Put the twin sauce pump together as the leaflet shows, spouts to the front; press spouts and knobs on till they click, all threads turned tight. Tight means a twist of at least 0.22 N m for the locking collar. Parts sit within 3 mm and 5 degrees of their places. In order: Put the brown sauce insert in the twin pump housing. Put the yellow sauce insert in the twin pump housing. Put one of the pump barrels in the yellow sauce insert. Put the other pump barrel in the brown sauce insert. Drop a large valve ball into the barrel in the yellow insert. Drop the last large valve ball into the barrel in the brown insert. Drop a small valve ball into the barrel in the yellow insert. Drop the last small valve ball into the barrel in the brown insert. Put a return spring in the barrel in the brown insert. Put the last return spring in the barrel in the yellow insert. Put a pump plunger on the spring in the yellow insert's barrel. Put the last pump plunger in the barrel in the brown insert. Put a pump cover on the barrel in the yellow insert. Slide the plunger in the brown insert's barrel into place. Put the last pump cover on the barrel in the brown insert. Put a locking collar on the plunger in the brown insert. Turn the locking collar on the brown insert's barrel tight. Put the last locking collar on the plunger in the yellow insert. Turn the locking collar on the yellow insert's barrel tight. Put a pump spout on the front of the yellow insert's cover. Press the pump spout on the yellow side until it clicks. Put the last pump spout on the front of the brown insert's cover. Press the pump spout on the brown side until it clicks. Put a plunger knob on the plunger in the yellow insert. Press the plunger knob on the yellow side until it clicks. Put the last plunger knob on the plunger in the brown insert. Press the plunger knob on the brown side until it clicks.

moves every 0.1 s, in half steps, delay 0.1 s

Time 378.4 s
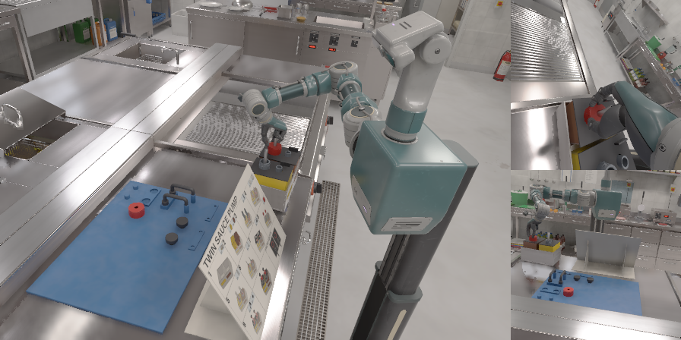C535 R529679556500600503582499557028t515530623i526565624m511580625r490543556l478542551e585611553

Rt500499500i500501500m500500499
Rm500501500
R511508483t500498500i499501500m499502500
Rt499498500i498501500m499502501
Rt500496500i498502500m499502501
Rt500487501i498512500m498508501r500498503l500499501
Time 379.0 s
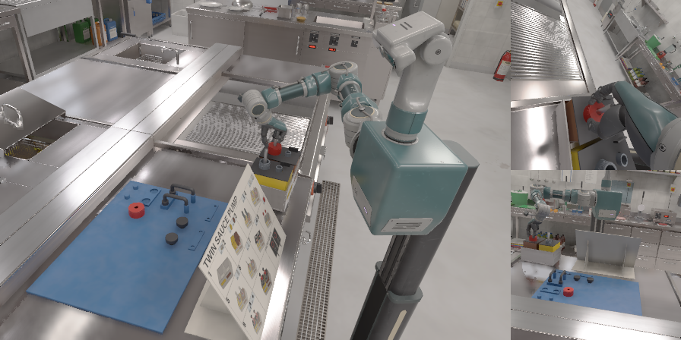C535 R529679555500600502583499556034t515528623i529569625m512583625r490543556l478542551e585611553

Rt500484502i495518500m497512501r500498507l501497503
Rt500486501i493518499m494511500r500500505l501498506
Ri494511499m495504500r500500503l501499504
Ri497502500m497497500r500500502l500500502
Ri500496501m500493500r500500502l500500502
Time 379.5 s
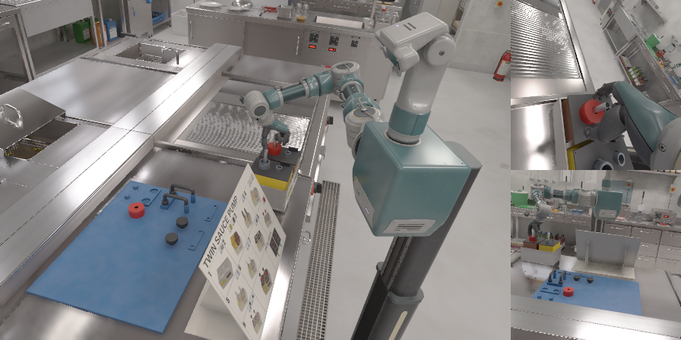C535 R531680553500600501583500556068t515511624i523590624m507596625r490541562l479540556e585611553

Rt500499500i501494501m500493500r500500502
Rm500494499r500500502
Ri501498500m500495500l500500502
hold
Rm500497500r500499501l501500501
